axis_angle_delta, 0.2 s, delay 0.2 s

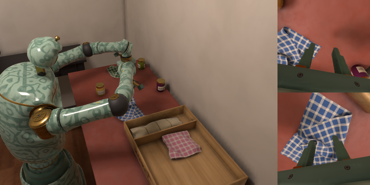R 534 -63 92, 0 -1 -100, -64 -77 1, 40. L 600 158 112, 0 0 -100, 97 26 0, 40. Base. Camera 239 -1020 906, 28 75 -60, 93 -35 -1

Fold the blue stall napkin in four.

right position: 3.7 -2.4 -0.6; rotation: -0.01 -0.02 -1.00 16.5
left position: 0.0 -2.2 -1.3; rotation: 0.00 0.01 -1.00 6.7
base: 0.0 0.0 0.0
